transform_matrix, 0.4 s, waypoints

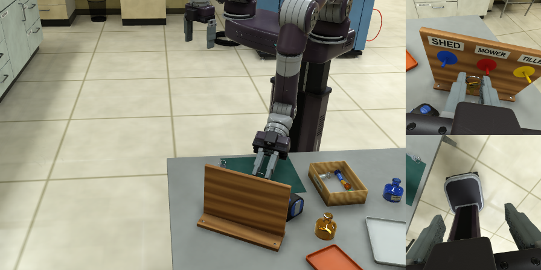R 317 -148 355, 0 0 -100, 0 -100 0, 94. L 550 313 142, 82 30 -48, 35 -94 0, 24. Base. Camera 1329 826 795, -63 -59 -50, -69 72 2
right matrix: 1.000 0.000 -0.002 0.317 0.000 -1.000 0.001 -0.148 -0.002 -0.001 -1.000 0.355; gripper: 0.094
left matrix: 0.448 0.346 0.824 0.550 0.166 -0.938 0.303 0.313 0.878 0.001 -0.478 0.142; gripper: 0.024
base: 0.000 0.000 0.000

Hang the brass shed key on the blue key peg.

right matrix: 1.000 0.000 -0.001 0.318 0.000 -1.000 0.000 -0.147 -0.001 0.000 -1.000 0.355
left matrix: 0.445 0.347 0.826 0.537 0.162 -0.938 0.307 0.362 0.881 -0.003 -0.473 0.139; gripper: 0.019
